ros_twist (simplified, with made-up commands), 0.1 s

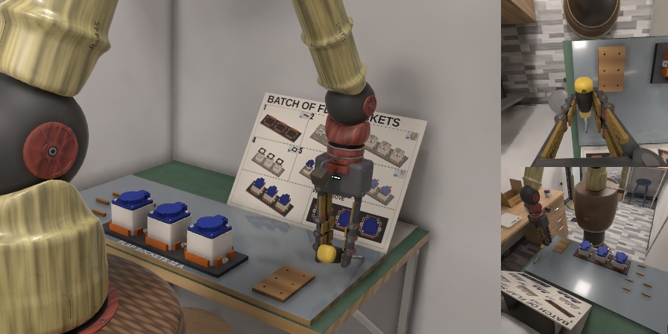R 594 -94 81, 0 0 -100, 0 100 0, 31. Camera -309 -507 559, 79 53 -31, 57 -82 5

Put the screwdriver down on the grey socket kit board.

twist: {linear: {x: -0.020, y: 0.002, z: -0.098}, angular: {x: 0.00, y: 0.00, z: 0.00}}
gripper: {position: 0.028}
